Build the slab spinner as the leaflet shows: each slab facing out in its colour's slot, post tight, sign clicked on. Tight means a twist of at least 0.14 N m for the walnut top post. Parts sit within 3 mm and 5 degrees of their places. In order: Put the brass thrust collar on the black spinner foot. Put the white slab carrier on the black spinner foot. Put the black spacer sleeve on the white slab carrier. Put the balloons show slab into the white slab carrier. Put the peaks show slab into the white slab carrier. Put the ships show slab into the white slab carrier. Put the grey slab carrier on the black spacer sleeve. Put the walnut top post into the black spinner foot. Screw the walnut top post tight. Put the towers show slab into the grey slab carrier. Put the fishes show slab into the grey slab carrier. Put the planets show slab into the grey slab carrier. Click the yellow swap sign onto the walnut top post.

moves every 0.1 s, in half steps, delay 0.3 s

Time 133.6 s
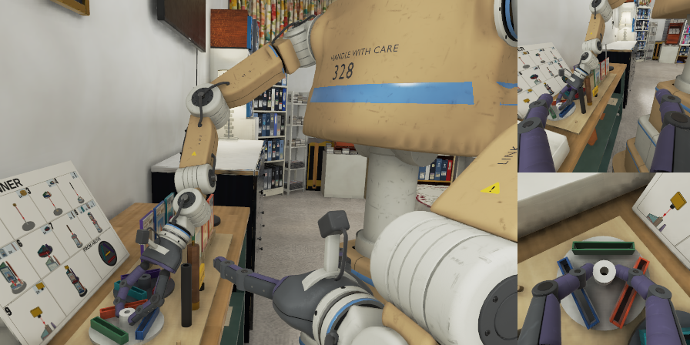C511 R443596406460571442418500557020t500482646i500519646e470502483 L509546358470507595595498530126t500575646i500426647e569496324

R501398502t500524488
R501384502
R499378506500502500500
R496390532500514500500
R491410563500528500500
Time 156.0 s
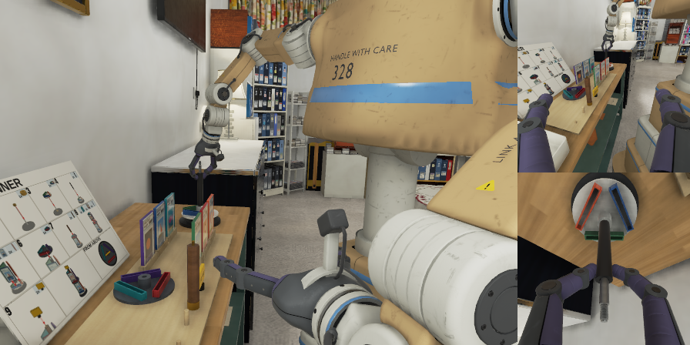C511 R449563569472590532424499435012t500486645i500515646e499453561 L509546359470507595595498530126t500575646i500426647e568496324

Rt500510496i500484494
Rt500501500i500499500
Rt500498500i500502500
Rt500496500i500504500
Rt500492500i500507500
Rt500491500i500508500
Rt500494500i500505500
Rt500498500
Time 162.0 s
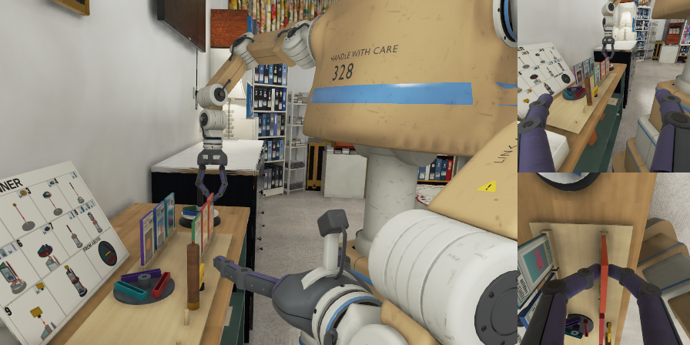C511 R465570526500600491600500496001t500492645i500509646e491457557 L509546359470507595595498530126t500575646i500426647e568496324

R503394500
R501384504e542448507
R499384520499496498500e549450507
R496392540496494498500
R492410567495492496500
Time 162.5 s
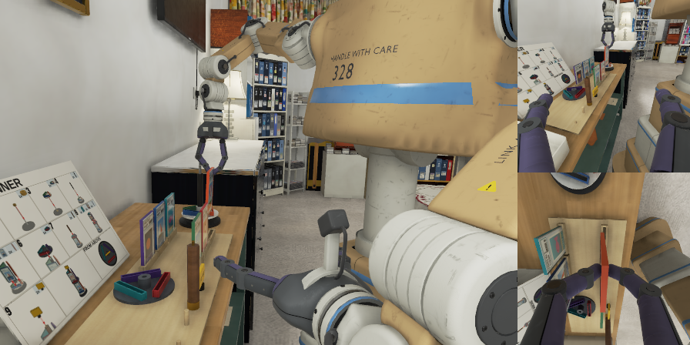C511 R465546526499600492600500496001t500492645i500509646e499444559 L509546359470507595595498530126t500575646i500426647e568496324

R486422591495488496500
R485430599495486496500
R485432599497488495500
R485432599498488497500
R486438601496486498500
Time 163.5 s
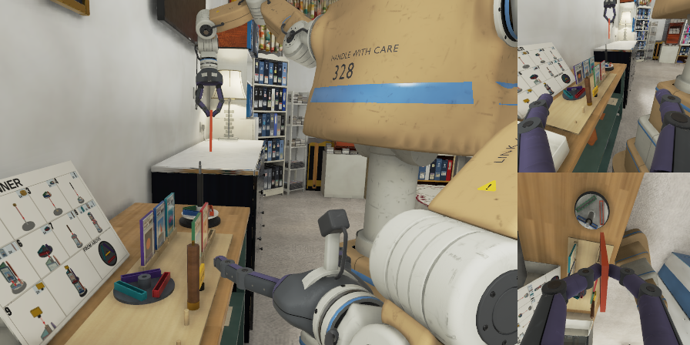C511 R458507571507598484599496516001t500492645i500509646e502423551 L509546359470507595595498530126t500575646i500426647e568496324

R502618503
R502618496
R502616496
R500602497
R500586497
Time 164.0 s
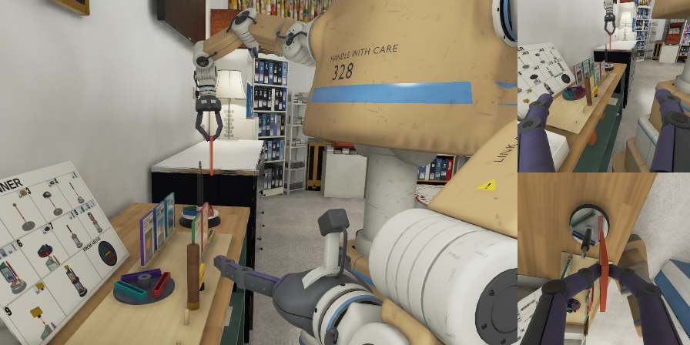C511 R457533579509598483598495520001t500492645i500509646e492440554 L509546359470507595595498530126t500575646i500426647e568496324

R502566496
R502546496
R503520498
hold
R503496498
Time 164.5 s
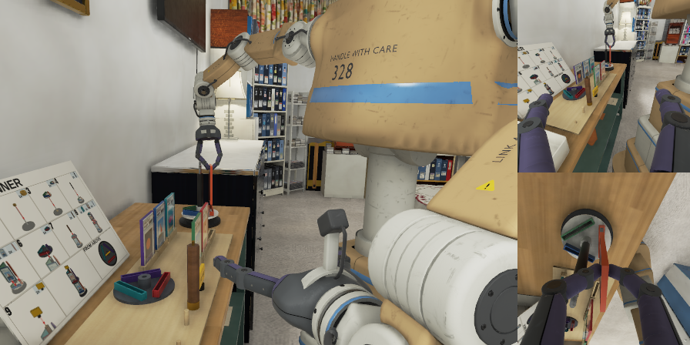C511 R457557579509598483598495520001t500492645i500509646e489457556 L509546359470507595595498530126t500575646i500426647e568496324

hold
hold
R507498500503498500500
R508500501
R508500501
R507502500
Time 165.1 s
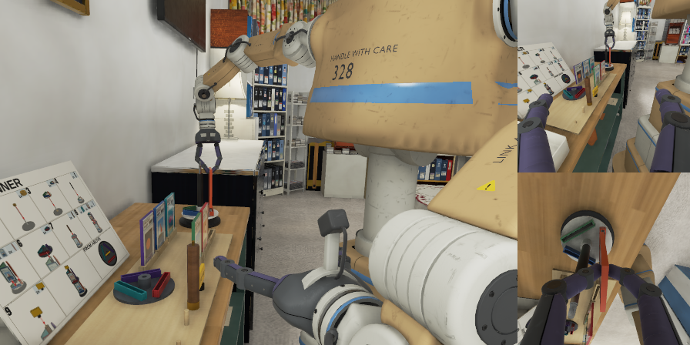C511 R456559579508598484598495520001t500492645i500509646e489460555 L509546359470507595595498530126t500575646i500426647e568496324

R504502499
R504504499
R504506499
R504506499
R506506501
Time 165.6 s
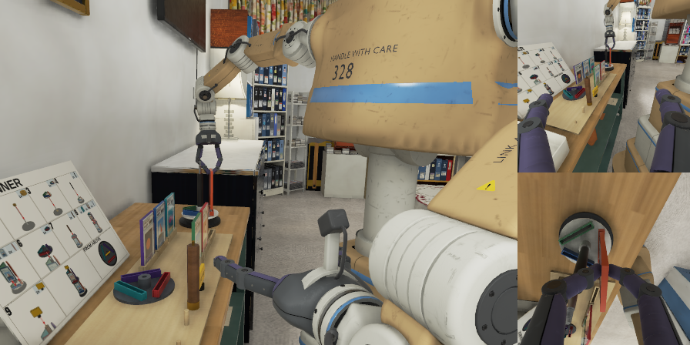C511 R457560579508599485598495521001t500492645i500509646e489460556 L509546359470507595595498530126t500575646i500426647e568496324

R506508501
R506512498503500500500
R506516491506500501500
R506518488506500501500t500528482e501484502
R506520488t500529481e496490498
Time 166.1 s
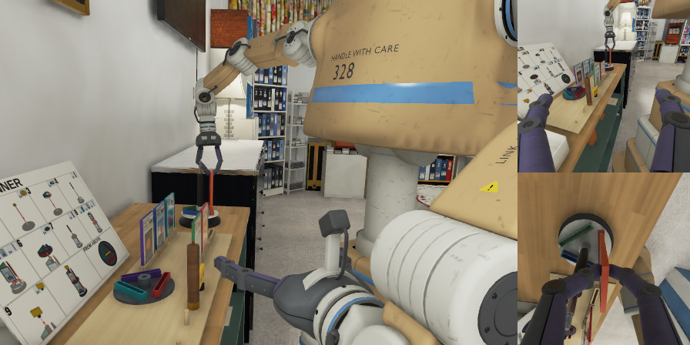C511 R457561579508599485598495520001t500492645i500509646e488462555 L510546359470507595595498530126t500575646i500426647e568496324

R506522491503498500500e499502498
R503522493
hold
hold
hold
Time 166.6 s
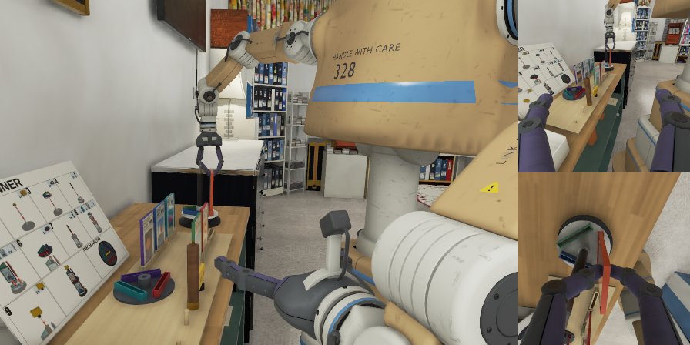C511 R457562578507599491598495520000t500493644i500510646e489457556 L510546358470507595595498530126t500575646i500426647e568496325

R504508495
R504494495
R502482496
R503472498
R506476498
hold
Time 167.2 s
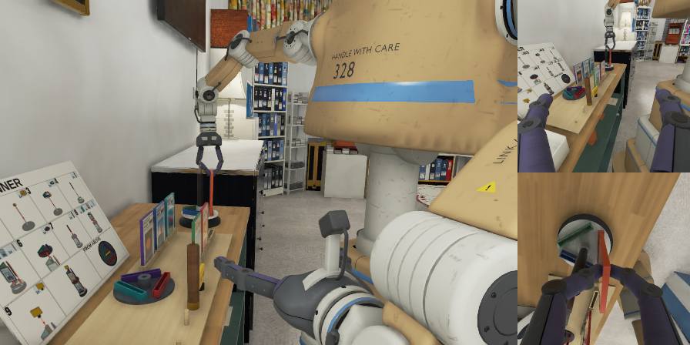C511 R457561578507599490598495521001t500493644i500510646e489456556 L509546359470507595595498530126t500575646i500426647e568496325

hold
hold
R498500504495498496500
R496502505493498493500
R498506504494500495500e477540489
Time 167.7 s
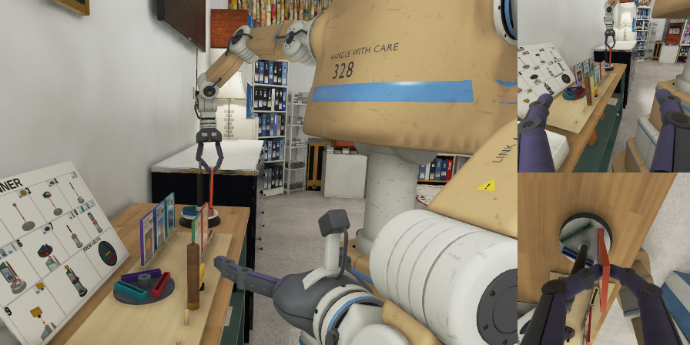C511 R457558577507599490598495521001t500493644i500510646e490452556 L509546359470507595595498530126t500575646i500426647e568496324

R504508502495500496500e484528487
R507504500496500498500
hold
R506496498
hold
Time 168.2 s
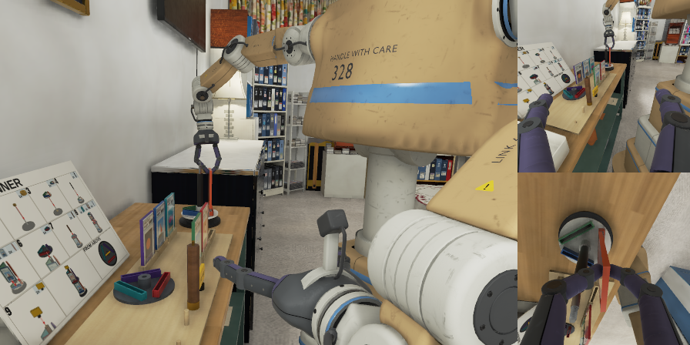C511 R456560579511598485597492522001t500493644i500510646e486461553 L509546359470507595595498530126t500575646i500426647e568496324

hold
R506494498
R508492497
R508496497502500499500
R508500497
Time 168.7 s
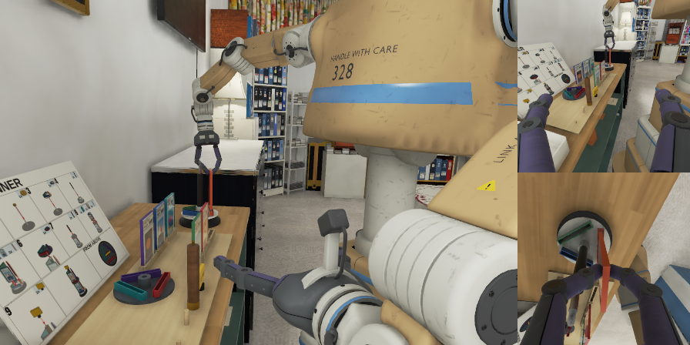C511 R456560579512598484597492522001t500493644i500510646e486461553 L509546359470507595595498530126t500575646i500426647e568496324

R507502500
R504504499
R506504501
R506504501
R505504497502502503500
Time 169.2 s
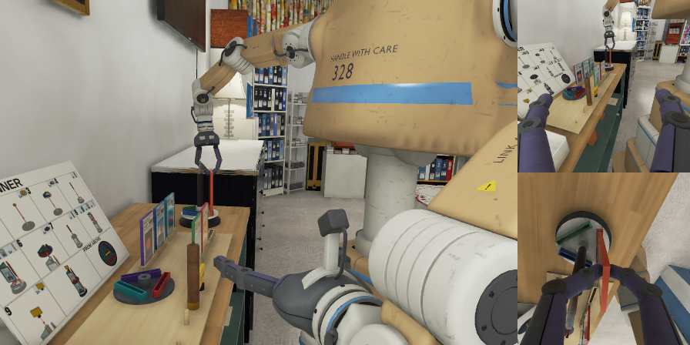C511 R457561579512598485597491522001t500493644i500510646e485461553 L509546359470507595595498530126t500575646i500426647e568496324

R506506491507500503500
R508506487507500503500
R509502489506500501500
R507500493
R507498495503500500500
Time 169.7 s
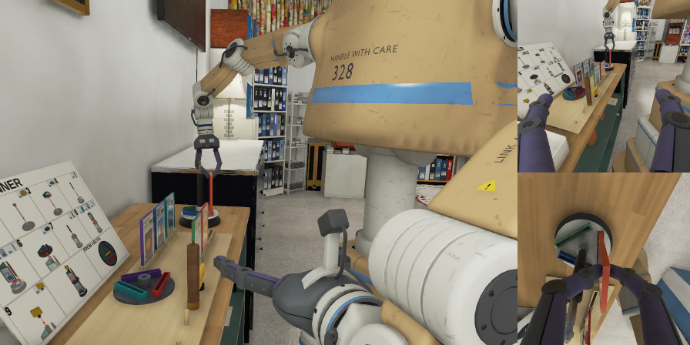C511 R457564578512599488597491521001t500493644i500510646e486462553 L509546359470507595595498530126t500575646i500426647e568496324

hold
hold
hold
hold
hold
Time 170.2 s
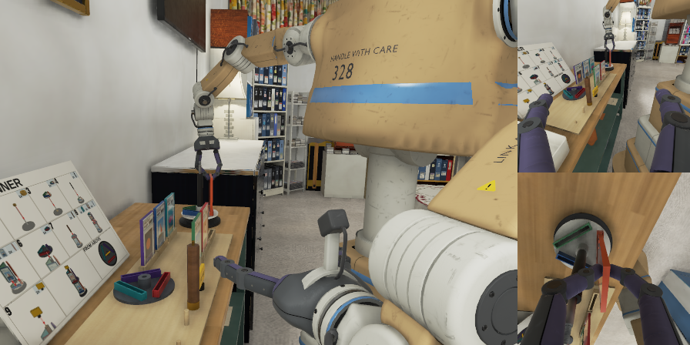C511 R457565577511599490597491521001t500493644i500510646e486460554 L509546359470507595595498530126t500575646i500426647e568496324

R509496499
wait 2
Rt500525484i500462474
Rt500511495i500482492
Rt500499500i500501500
Rt500497500i500502500
Rt500496500i500504500
Rt500492501i500506500
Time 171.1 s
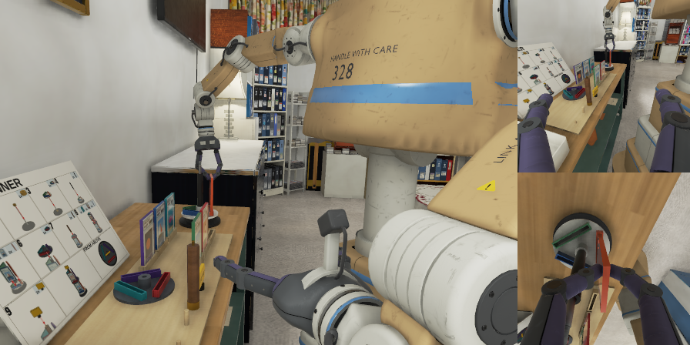C511 R457565577511599490597491521001t500492644i500510646e486460554 L509546359470507595595498530126t500575646i500426647e568496324

Rt500491501i500507500
Rt500494501i500504500
hold
hold
hold
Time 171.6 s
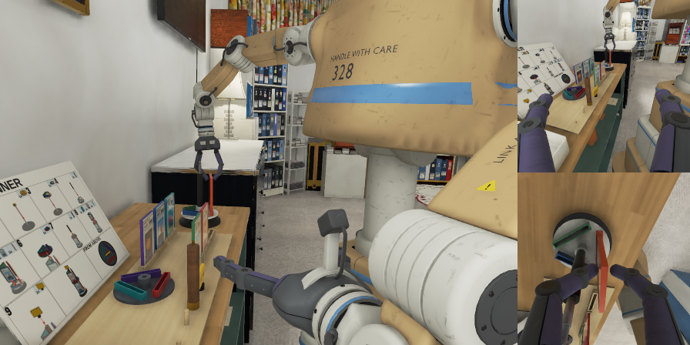C511 R457565577511599490597491521016t500484645i500517646e486460554 L509546359470507595595498530126t500575646i500426647e568496324

hold
hold
hold
hold
hold
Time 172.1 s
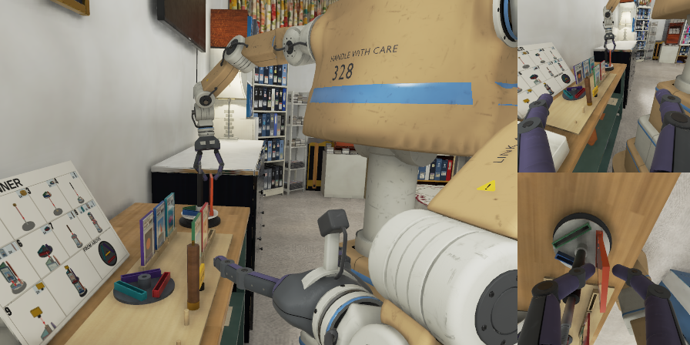C511 R457565577511599490597491521020t500481646i500518646e486460554 L509546359470507595595498530126t500575646i500426647e568496324

hold
R504466499
R505432497
R507404495498500501500
R511394487496502501500
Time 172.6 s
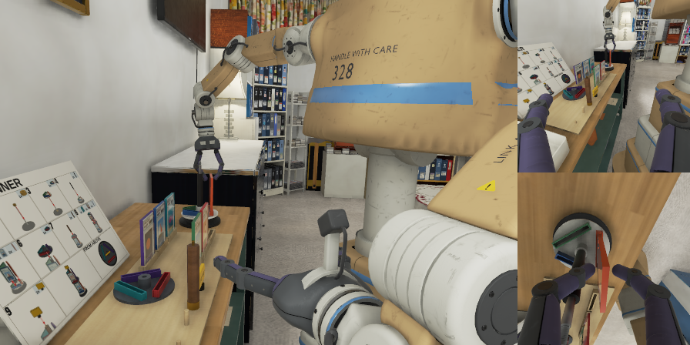C511 R457565577511599490597491521020t500481646i500518646e486460554 L509546359470507595595498530126t500575646i500426647e568496324

R521418458484508499500
R532456424472512498500
R534492402469514498500
R529512393470516499500
R525518387477514499500
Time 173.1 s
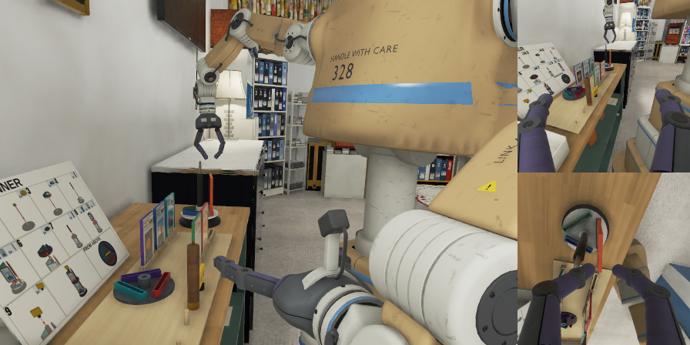C511 R459544573510598485598493519020t500481646i500518646e491439553 L509546359470507595595498530126t500575646i500426647e568496324

R519518381484512502500
R513516383490512503500
R509514381494512502500
R507514379497510502500
R507514382501508504500
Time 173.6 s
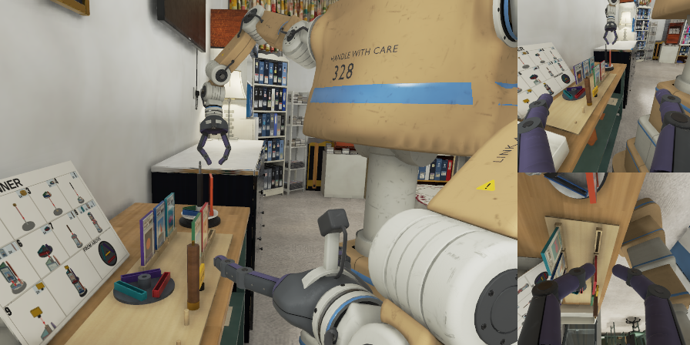C511 R465546543507593463600495507020t500481646i500518646e500437557 L509546359470507595595498530126t500575646i500426647e568496324

R504514382507506503500
R501514381514506502500
R499514378523504501500
R498514384527500500500
R494512406526498501500
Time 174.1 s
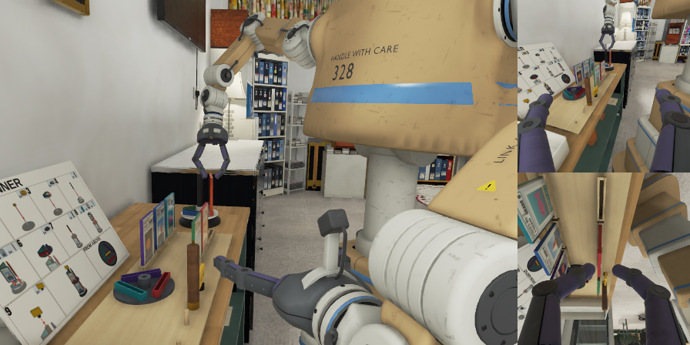C511 R466551511502593463600498498020t500481646i500518646e497443558 L509546359470507595595498530126t500575646i500426647e568496324

R495512425522500504500e428616419
R500512434520500503500e430572405
R499522447518498502500e437534415
R500540468513498501500e459516439
R501538487e481510467
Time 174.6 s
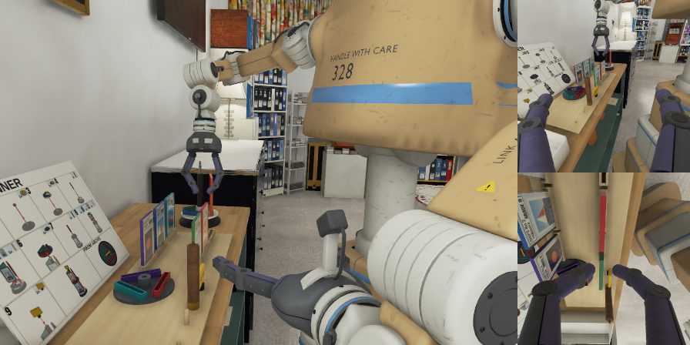C511 R465555484500598482600499496020t500481646i500518646e479474546 L509546359470507595595498530126t500575646i500426647e568496324

R503518498
hold
hold
hold
hold
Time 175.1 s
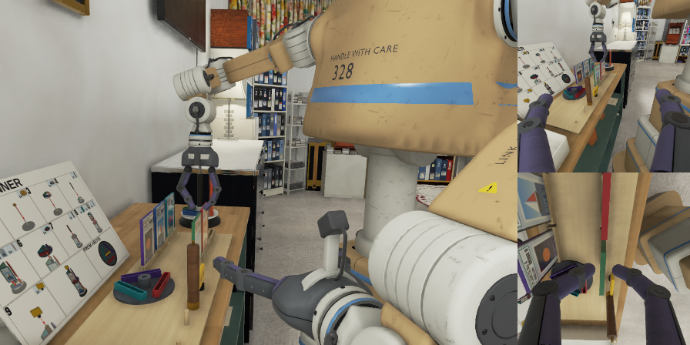C511 R464563476500600491600500497020t500481646i500518646e470480533 L509546359470507595595498530126t500575646i500426647e568496324

hold
R498498501
hold
hold
R503496500
hold
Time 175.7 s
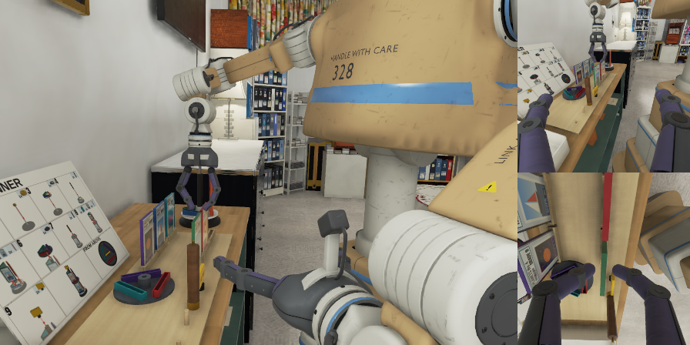C511 R464563476499600491600500497020t500481646i500518646e470480533 L509546359470507595595498530126t500575646i500426647e568496324

R503500500
R503512500
R506526501502500499500e495504489
R506532501e495506489
R503528500e499510491
R503516500
hold
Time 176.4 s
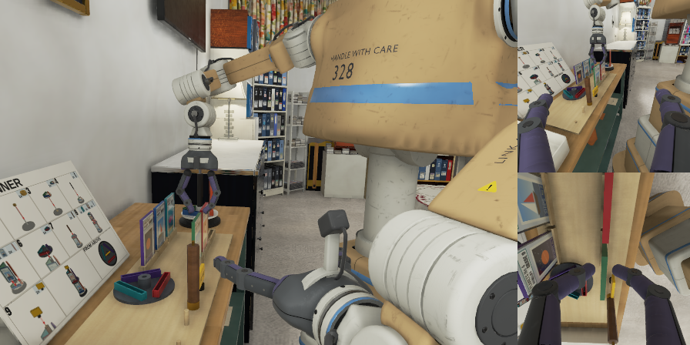C511 R464566476500600491600500497020t500481646i500518646e470480532 L509546359470507595595498530126t500575646i500426647e568496324

hold
hold
Rt500504500i500495500
hold
Rt500504500
Rt500504500i500495500
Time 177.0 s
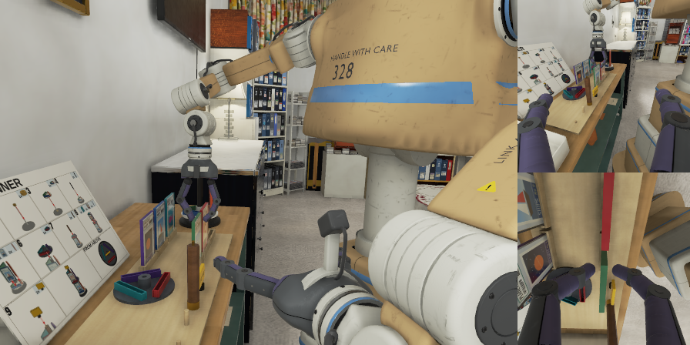C511 R464571476500600492600500497020t500481646i500518646e470482531 L509546359470507595595498530126t500575646i500426647e568496324

Rt500504500i500495500
Rt500504500i500495500
Rt500504500i500495500
Rt500505498i500492497
R503498500t500517491i500474485
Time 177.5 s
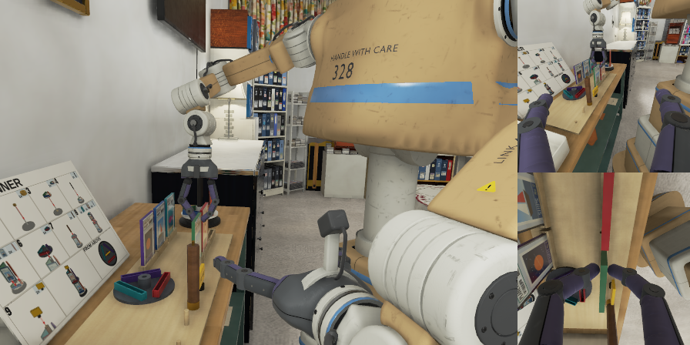C511 R464571476500600492600500497007t500487646i500512647e470482531 L509546359470507595595498530126t500575646i500426647e568496324

Rt500527483i500461471
R503486500t500530480i500458467
R503466500
R503448500i500458468
R502434499t500529482e490462503
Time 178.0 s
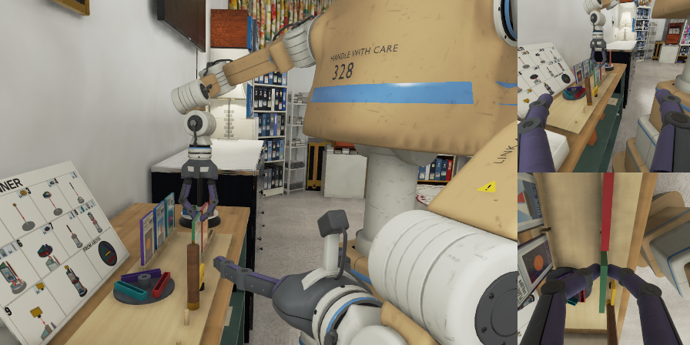C511 R464571476500600492600500497001t500491645i500509646e470482531 L509546359470507595595498530126t500575646i500426647e568496324

R502422499e485446496
R502404499e487438499
R503394500e491432501
R503394500e494426499 Le497500502
R503408500e497428500
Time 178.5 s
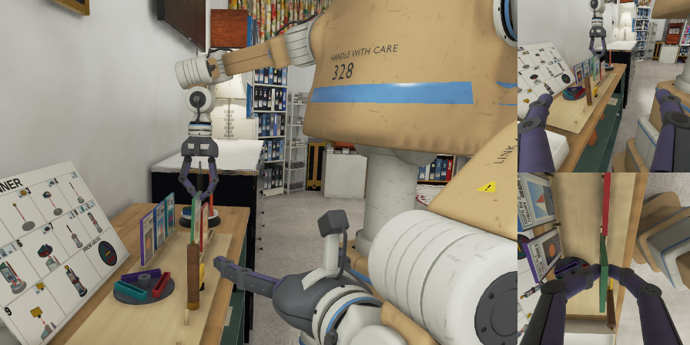C511 R464554476499600491600500497001t500491644i500509646e468473533 L509546359470507595595498530126t500575646i500426647e568496324

R503428500e501440494
R503458500e500464497
R502480499
hold
hold
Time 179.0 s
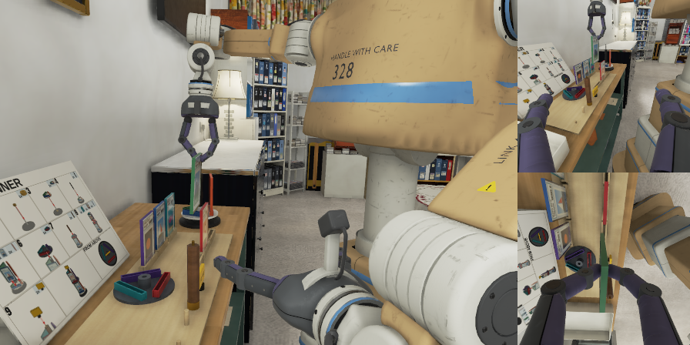C511 R464531477499600491600500497001t500491644i500509646e468455534 L509546359470507595595498530126t500575646i500426647e568496324

hold
B499499505
B495495519
B491490536
B487486550
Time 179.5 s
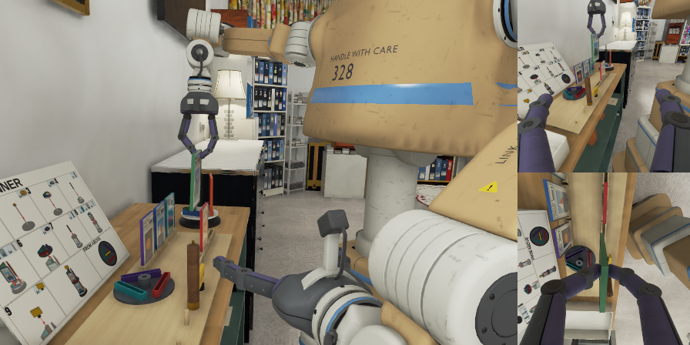C511 R464530476500600492600500498001t500491644i500509646e468453534 L509546359470507595595498530126t500575646i500426647e568496324

B486485557
B486485556
B488488546
B492492531
hold
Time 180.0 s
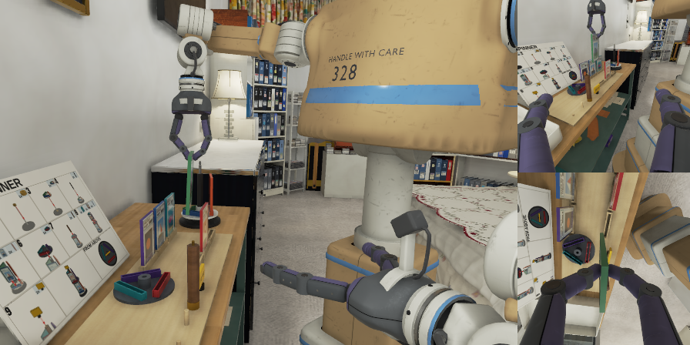C511 R461530467501600492599500514001t500491644i500509646e457453525 L525546358455507589589499545126t500575646i500426647e586496332

hold
hold
hold
hold
hold
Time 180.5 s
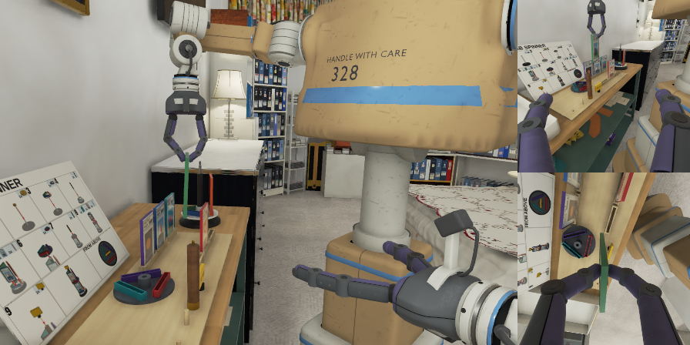C511 R459530462502600492598500521001t500491644i500509646e450453518 L531546359449507585586498552126t500575646i500426647e597496339

hold
hold
R503498500 L504498502
R503510500e499512496 L504508502e495514503
R504526502e499530496 L504526502e494530502
R504540502e498542497 L502540503e493544505
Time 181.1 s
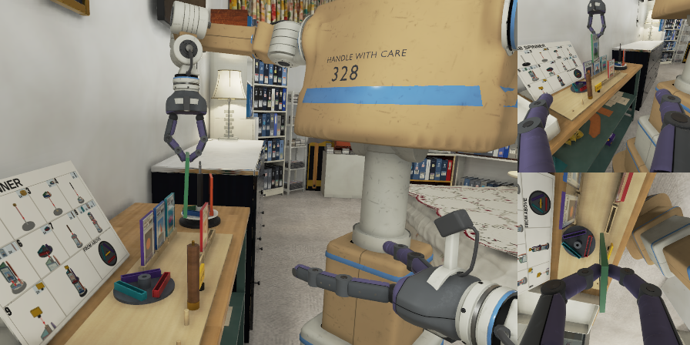C511 R459530463502600492598500521001t500491644i500509646e450453519 L531546359449507586586498552126t500575646i500426647e597496339

R503548500e498546497 L501548502e487550509
R503546500e498544494 L503546500e489548508
R503538500e499542496 L504540502e495544503
R503534500t500528482i500457467e498540497 L504534502e499540498
R503524500e500534497 L503522500e506532491
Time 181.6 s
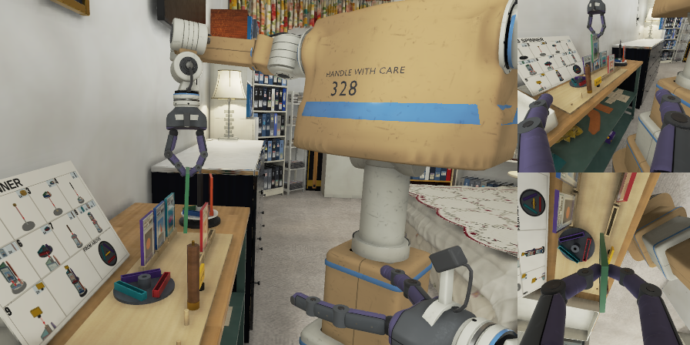C511 R459540463502600492598500521001t500491644i500509646e450461519 L531556359449507586586498551126t500575646i500426647e596504340

L503508500
hold
hold
hold
hold
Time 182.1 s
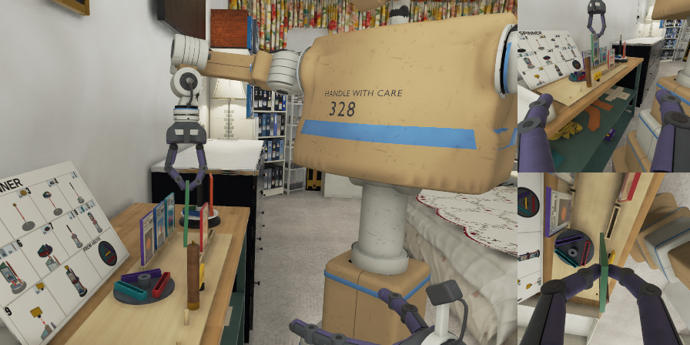C511 R459547462502600492598500521001t500491644i500509646e450470519 L531563359449507586586498552126t500575646i500426647e597513338

R503480500
R504462502
R503446500
R503440500
R504446499
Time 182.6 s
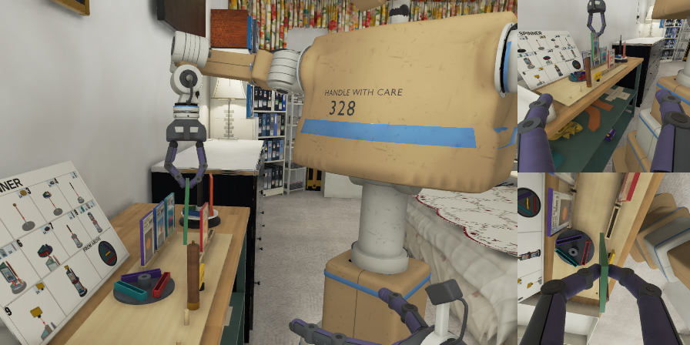C511 R459545463502600492598500521001t500491644i500509646e450470519 L531563359449507586586498552126t500575646i500426647e597513338

R504462499
R503478500
hold
hold
hold
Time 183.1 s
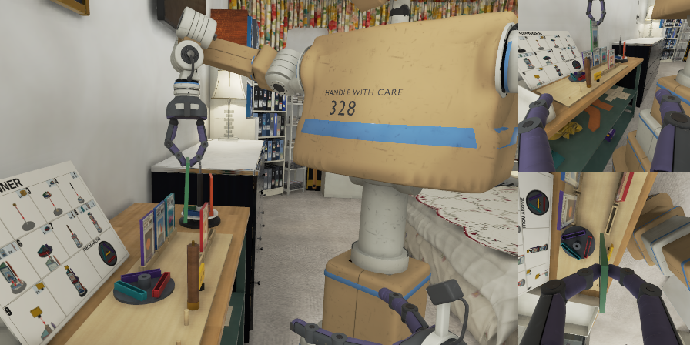C511 R460532462502600492598500521001t500491644i500509646e452460520 L531563359449507586586498552126t500575646i500426647e597513338

hold
hold
Re500492497
hold
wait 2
B502501505
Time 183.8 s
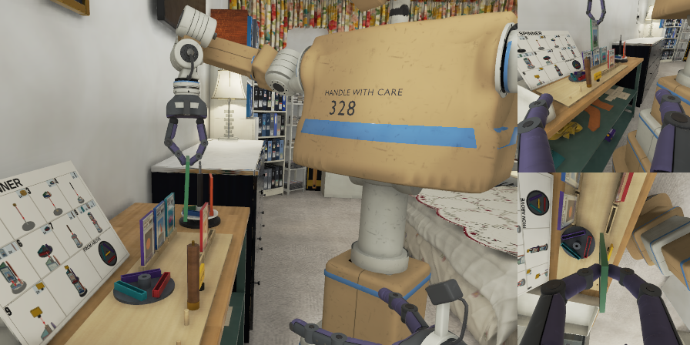C511 R460532463502600492598500521001t500491644i500509646e453459520 L531563359449507586586498552126t500575646i500426647e597513338

L504496502 B508502519
B515505537
B520507550
B522508554
B521507550
